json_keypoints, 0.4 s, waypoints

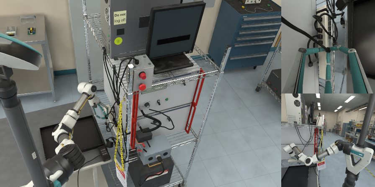R 311 -785 94, -45 -21 -87, 80 33 -49, 14, tips 0 -13 198, 11 8 199, -11 7 198. Base. Camera -616 267 1608, 38 -63 -67, -82 -57 6
{"arm": {"points": [365.2, -760.5, 198.3, 297.8, -791.1, 102.4, 325.1, -779.8, 85.6], "thumb": [0.0, -12.9, 197.9], "index": [11.3, 7.6, 198.7], "middle": [-11.4, 7.2, 198.2]}, "base": [0.0, 0.0, 0.000]}

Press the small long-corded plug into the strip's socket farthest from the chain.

{"arm": {"points": [363.8, -765.9, 199.5, 285.3, -798.7, 109.0, 337.7, -777.0, 78.5], "thumb": [0.0, 18.9, 184.0], "index": [-28.4, -19.4, 173.7], "middle": [26.4, -18.5, 175.3]}, "base": [0.1, 0.2, 0.000]}
